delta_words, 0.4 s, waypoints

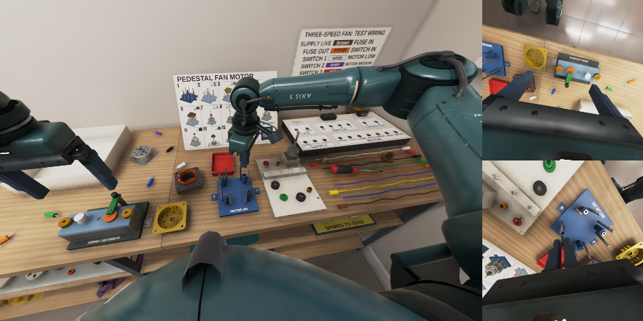R 11 356 349, 0 100 0, -38 0 -92, 7. L -307 245 176, 0 100 1, -99 0 -16, 110. Base. Head -10 45. Camera 474, 0 71 71, 100 0 0

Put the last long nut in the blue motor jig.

R left 1 down 37 ccw 2 close 3 L right 0 B500500500 E500500
